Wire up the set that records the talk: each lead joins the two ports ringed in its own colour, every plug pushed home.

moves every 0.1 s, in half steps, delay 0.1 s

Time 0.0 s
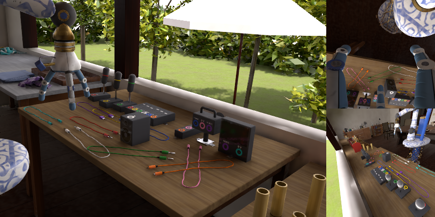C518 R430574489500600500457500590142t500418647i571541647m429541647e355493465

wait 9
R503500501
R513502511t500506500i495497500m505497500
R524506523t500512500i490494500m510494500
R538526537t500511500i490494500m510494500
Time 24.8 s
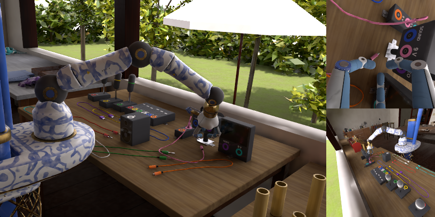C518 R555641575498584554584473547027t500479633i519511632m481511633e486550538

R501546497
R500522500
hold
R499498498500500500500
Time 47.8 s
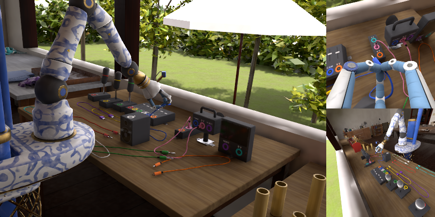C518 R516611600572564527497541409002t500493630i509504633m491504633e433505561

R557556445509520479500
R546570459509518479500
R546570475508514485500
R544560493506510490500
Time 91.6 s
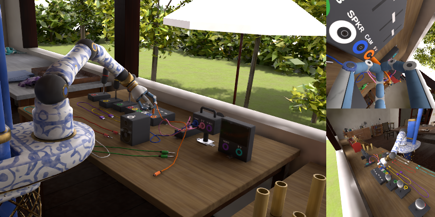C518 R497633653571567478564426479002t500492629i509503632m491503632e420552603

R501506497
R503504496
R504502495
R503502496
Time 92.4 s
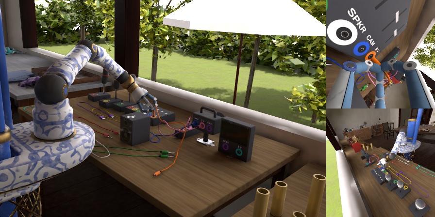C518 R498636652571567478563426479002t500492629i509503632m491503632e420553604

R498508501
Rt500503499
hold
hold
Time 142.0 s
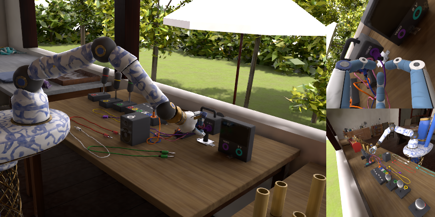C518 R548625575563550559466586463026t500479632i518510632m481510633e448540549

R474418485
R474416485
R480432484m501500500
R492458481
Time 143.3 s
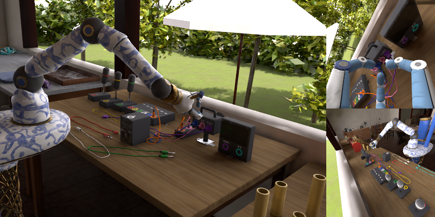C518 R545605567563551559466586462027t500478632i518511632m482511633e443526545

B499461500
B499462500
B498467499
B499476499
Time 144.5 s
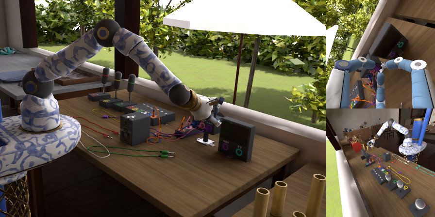C518 R559605551563551559466586463027t500478632i518511632m482511633e455525531

R460480540503502510500
R447492553503504519500
R435500569505506527500
R426506578508508532500
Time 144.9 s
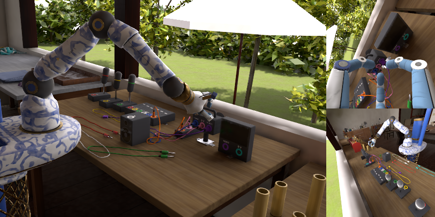C518 R549602561559555559456583466029t500477632i519511632m481511633e448516537

R416510586508512541500
R412510590508514548500
R410510594506516554500
R410512594504520554500
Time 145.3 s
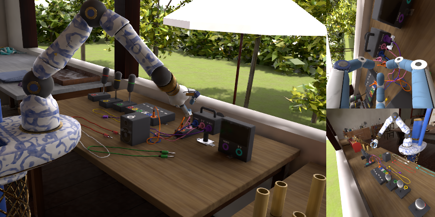C518 R529605580545569557429566476029t500477632i519511632m481511633e438508547

R413512592502524555500
R415512591499526557500
R417512587496526556500
R417510587493528556500
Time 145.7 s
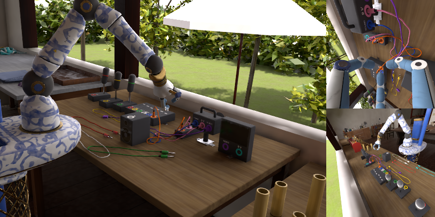C518 R509608600523583551405530493029t500477632i519511632m481511633e431506560

R419510586491530555500
R423512584488530554500
R424512582484530551500
R422512583481532549500
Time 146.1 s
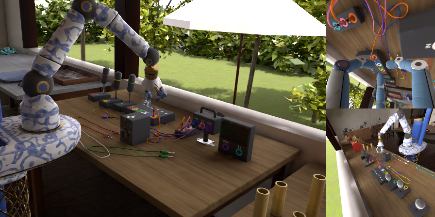C518 R490611618497591541402490514029t500477632i519511632m481511633e428509573

R419512586478534548500
R419514586477534546500
R416514588473532544500
R413514592471532543500
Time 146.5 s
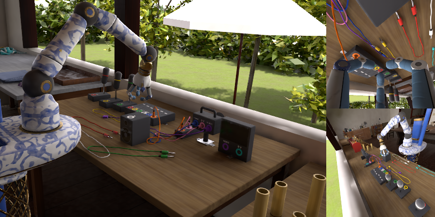C518 R471614636473592528418463542029t500477632i519511632m481511633e425517588

R414518594469532539500e504558562
R413524592468530538500
R416538588468526533500
R422556583469524530500
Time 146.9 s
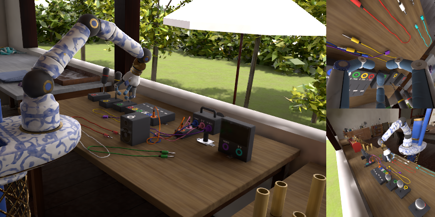C518 R451618656451586513442457570029t500477632i519511632m481511633e425532603

R436574566473520526500
R453586548476516519500
R471584531482514514500
R482578521490510510500
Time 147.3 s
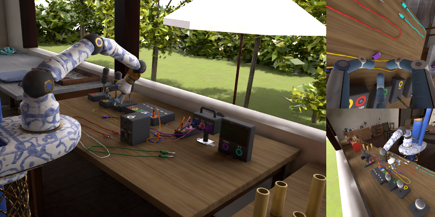C518 R437635669438579502459466585029t500477632i519511632m481511633e427554613

R490560512496504505500
R496544505
R500522500
R502506499
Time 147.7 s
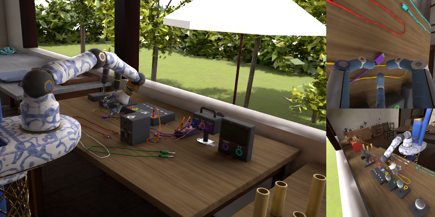C518 R435647671436577501463468587029t500477632i519511632m481511633e428564615

hold
hold
hold
R492510498500502500500
R485522497
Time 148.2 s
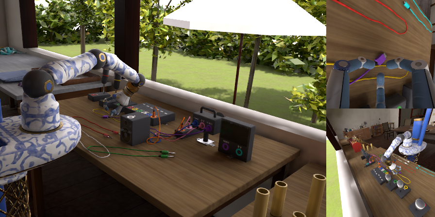C518 R435647671436577501463468587029t500477632i519511632m481511633e428563615

R486524499500502500500
R490520498
R495518498
R497516499
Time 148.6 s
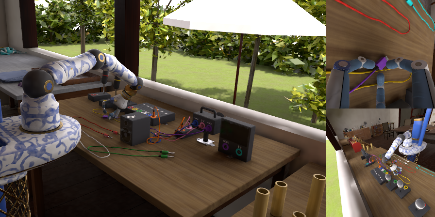C518 R432652671436577502464468588029t500477632i519511632m481511633e427564615

Rm499500500
R498512501t500499501
hold
Rm498499501
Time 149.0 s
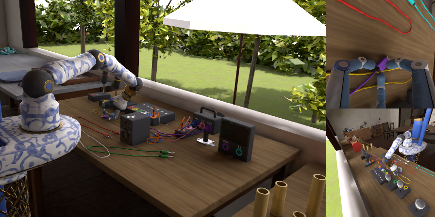C518 R432653671437577502465468588028t500478632i519511632m482512632e427564615

hold
R496508500t500498502
R496506500t500502501i498499500m500498501
R496506500t500505501i496498500m502497501
Rm503497500
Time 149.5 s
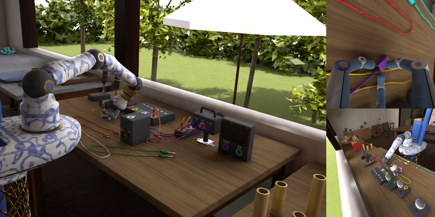C518 R432653671437577502464468588027t500479633i519510632m482512632e427564615

Rt500504500i496498500m503497500
Rt500504500i496498500m503497500
Rt500504500i496498501m503497501
Rt500504500i496498500m503497500
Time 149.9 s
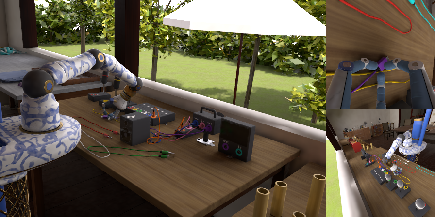C518 R432653671436577503464468588017t500485633i514508632m485510632e427564615

Rt500504500i496497500m503496500
Rt500504500i495497500m503496500
Rt500505500m503496500
Rt500503500i495498500m499498500
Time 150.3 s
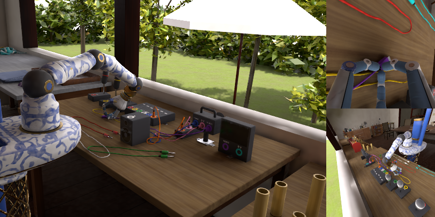C518 R432653671436577503464467588008t500489633i509505633m488509633e427564615

Rt500503498i496498498m502496498
R497500499t500504497i494496496m505495497
R497490499
R499478498t500504497
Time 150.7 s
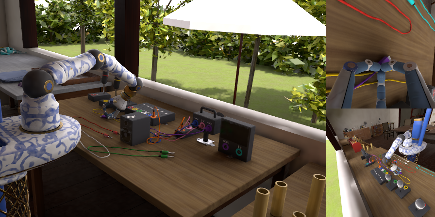C518 R432653671436577502464468588003t500491633i506503632m490507632e426563615

R501468497t500504498i496498497m503497498
R500464500t500504498i495497497m504498498
R500468500t500505497i495497496m504497497
R500476500t500505497i494496496m505497497
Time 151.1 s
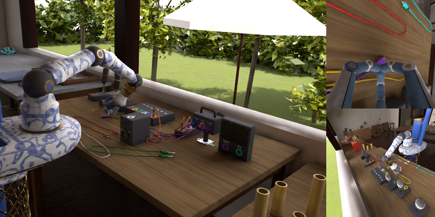C518 R432646671436577502464468588000t500493632i505504632m492505631e426558615

R500486500t500506496i493495495m506497496
Ri492495494m506496495
Rt500503499i497497498m502499499
Rt500501499i498499499m500499500
Ri499499499m500499500
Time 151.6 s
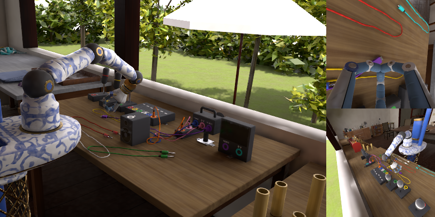C518 R432643671436577502464468588000t500492633i505504632m492504631e425557615

Rt500497499i502501499m497501500
Rt500490500i509505500m493505501
Rt500485502i513508501m490507501
Rt500488500i512507501m491506501
hold
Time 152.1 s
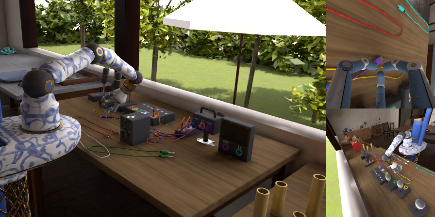C518 R432643671436577502464468588024t500479633i516510632m483510632e425557615

Ri503501500
hold
R500496500t500499500i502500500m498501500
R498484501499502498500t500493500i506503500m493503500
R496474502497504495500i507504500m493504500
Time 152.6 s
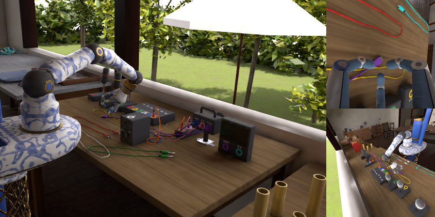C518 R432643671436577502465468588031t500477632i520512633m480512632e425556615

R492478502492508486500e477460499
R492488502488516477500
R490496503486522469500
R490502503484526461500
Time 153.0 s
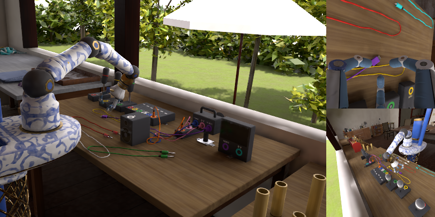C518 R430639671447585502470478593045t500470632i526515633m474515633e416546615

R490504503484530457500
R492504502485534456500
R494508501488534456500
R494508501493530461500
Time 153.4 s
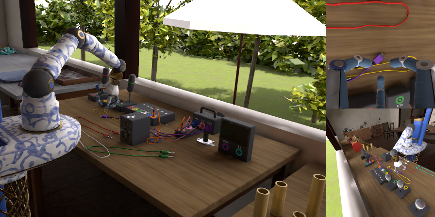C518 R429641672476597501489496599045t500470632i526515633m474515633e398539616

R494508501495524466500
R496510500497520474500
R497522499499512485500
R498530501
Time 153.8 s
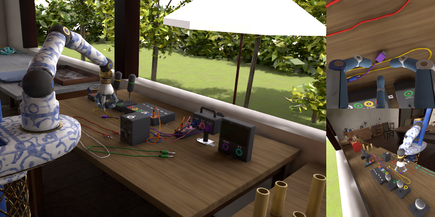C518 R429644672499600500507500600045t500470632i526515633m474515633e386540617

R498520501
hold
hold
R500500500
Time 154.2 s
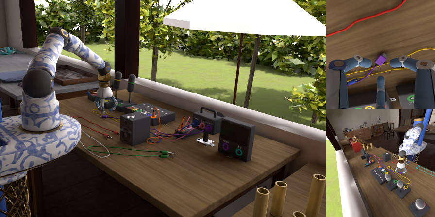C518 R429647672500600500507500600045t500470632i526515633m474515633e386542618

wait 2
R498510501500504500500
R496522502500506500500
R497524504500506500500
R499524503500508500500
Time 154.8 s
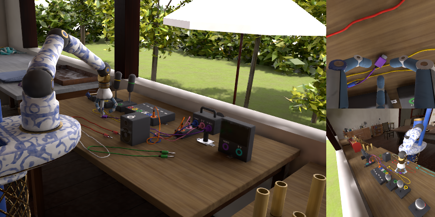C518 R428650672500600500510500599045t500470632i526515633m474515633e385544619

R498520501
R500516500
R500514500
R500512500
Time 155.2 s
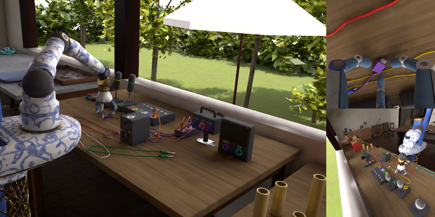C518 R428655672500600499513501599045t500470632i526515633m474515633e386547620

R500508500
R500502500500502500500
hold
R502502499500500500500
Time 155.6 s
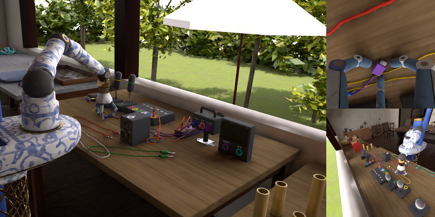C518 R428656673500600500514500599045t500470632i526515632m474515632e386548620

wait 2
R500504500m500500501
Ri497499499m503498499
Rt500503499i493497497m507496497
Rt500506498i489494495m511494495
Rt500508497i489494495m511494495
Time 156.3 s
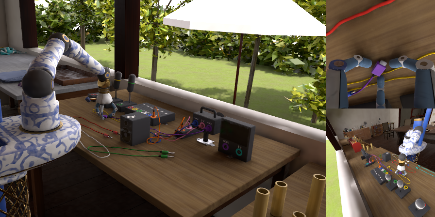C518 R428656673500600500514500599038t500471631i522513630m478513630e386548620

Rt500507498i492495497m508495497
Rt500506499m506496499
R500496500t500504500i498498501m502498501
R500484500t500503501i500499502m499500502
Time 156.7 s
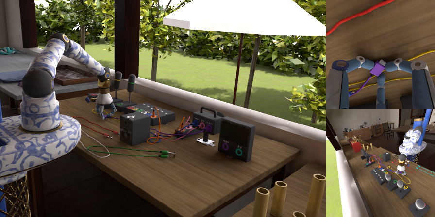C518 R428656673500600500514500599025t500476631i516510628m485510629e386548620

R502472499t500504500i499498502m500499501e504478491
R499466498i498498500m501498500
R499468498t500505499i497497499m503497499
R500480500
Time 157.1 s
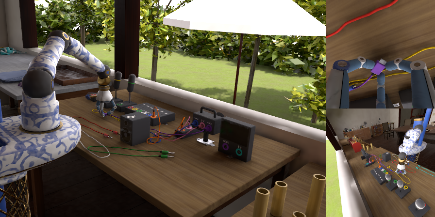C518 R428650672500600500514500599025t500477632i516511631m484510631e386543618

Rt500505498i496496498m504497498
Rt500506497i495496498m505496497
Rt500507497i494495497m506495497
hold
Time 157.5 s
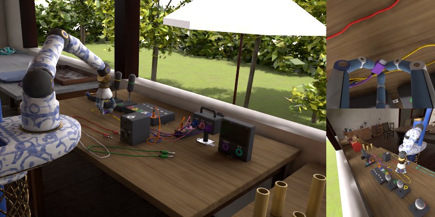C518 R428649672500600500514500599024t500477633i515511631m485510631e386543618

Rm505495496
Rt500508496i494494496m506495496
hold
hold
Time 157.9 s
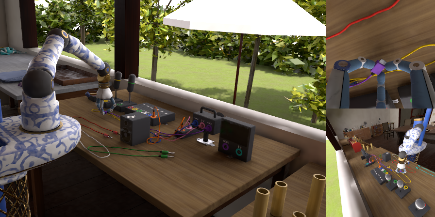C518 R428649672500600500514500599023t500477633i515511632m486510632e386543618

hold
R500486491
R500476479500496500500
R502480461500490500500
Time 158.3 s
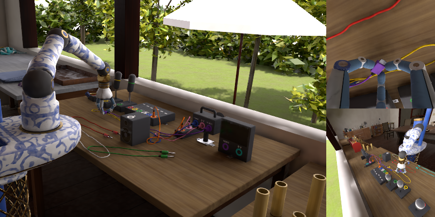C518 R428647671500600500513500599023t500477633i515511632m487510632e385540617

R502492444500484500500
R500504436500478500500
R502514436500474500500t500509496i493493496m505494496
R503528446498478501500t500510495i492493495m506494495
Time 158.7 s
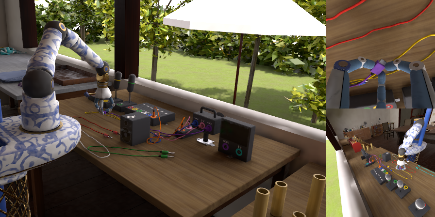C518 R428646659500600501499499600022t500477633i514511631m488510631e385531612

R501538459497484499500t500511494i491492494m507493494
R499538478t500511495i493493495m505494496
R500532491500498500500t500509496i496494497m503495498
R501518497t500509496
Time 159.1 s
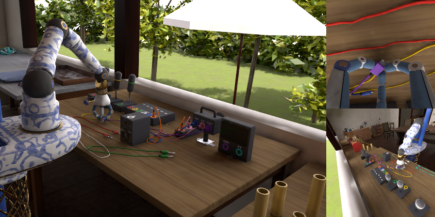C518 R429654651500600500489500599019t500478633i511511631m490510631e387533613

R500506500t500509496i496493497m503494497
Rt500510496m504494496
Rt500509496m503495497
Rt500510496m504494496
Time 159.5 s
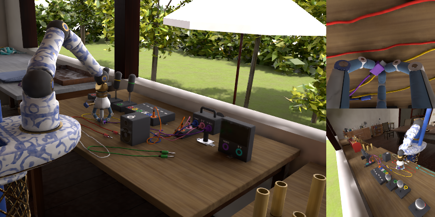C518 R429656651500600500489500599019t500478633i511511631m490510631e388533613

Rt500510495i494494496
Rt500506497i499496498m500497498
Rt500498498i508501500m491502500
Rt500492500i514505502m485505501
Rt500491500i514505502m484505501
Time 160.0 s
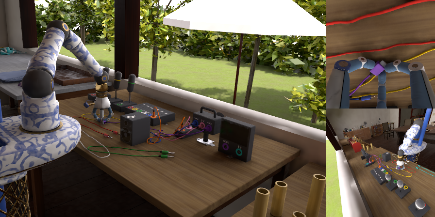C518 R429656651500600500489500599024t500477633i514512630m486511631e388534613

Rt500493500i514504502m488504501
R500496500t500497500i512503503m495502501
R500480500t500500499i511502503m499500501
R502466499499498503500t500501500m501500500
